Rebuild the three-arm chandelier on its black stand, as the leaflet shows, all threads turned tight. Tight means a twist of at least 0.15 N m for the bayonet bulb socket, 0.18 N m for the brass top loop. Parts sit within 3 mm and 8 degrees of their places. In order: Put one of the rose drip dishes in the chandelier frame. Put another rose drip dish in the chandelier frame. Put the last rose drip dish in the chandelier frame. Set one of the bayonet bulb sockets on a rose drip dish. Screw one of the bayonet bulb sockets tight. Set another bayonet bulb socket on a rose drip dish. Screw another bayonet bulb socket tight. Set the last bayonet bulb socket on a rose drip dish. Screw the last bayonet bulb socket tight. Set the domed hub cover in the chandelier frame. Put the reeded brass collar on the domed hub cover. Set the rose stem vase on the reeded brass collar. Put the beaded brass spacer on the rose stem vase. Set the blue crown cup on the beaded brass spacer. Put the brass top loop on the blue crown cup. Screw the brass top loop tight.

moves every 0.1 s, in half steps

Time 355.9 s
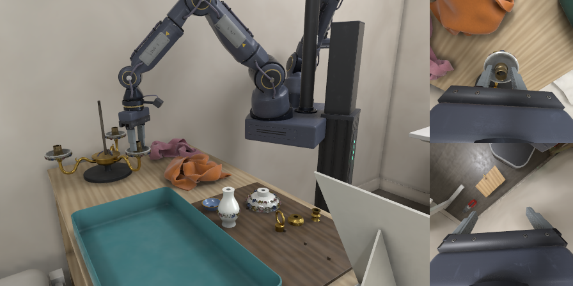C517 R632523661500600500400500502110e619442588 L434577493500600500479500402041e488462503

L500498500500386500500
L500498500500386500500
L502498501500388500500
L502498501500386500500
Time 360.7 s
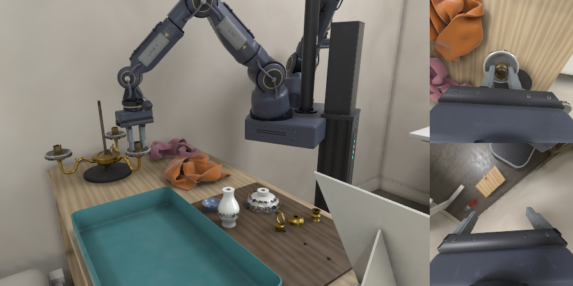C517 R632523661500600500400500502110e619443588 L434577494500600500415500447028e490464498

L504498498500616500500
L504498498498616499500
L504498498498612499500
L504498498498614499500
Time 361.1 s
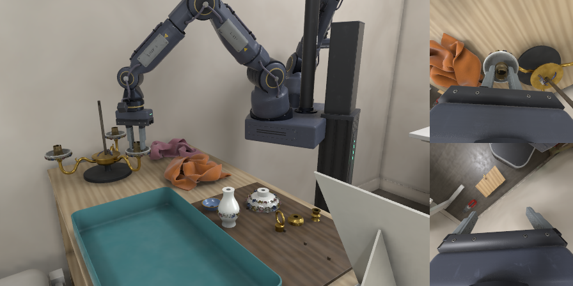C517 R632523661500600500400500502110e619443588 L434577494500600500404500529028e491465492

L503498500500612500500
L503498500500616500500
L503498500498616499500
L501498498498616499500
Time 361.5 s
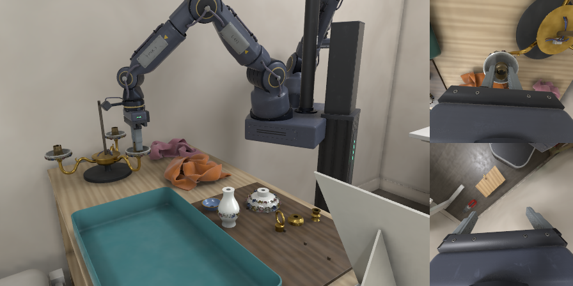C517 R632523661500600500400500502110e619443588 L434577494500600500459500591028e493467487

L501498498500588500500
L501498498500544500500
hold
hold
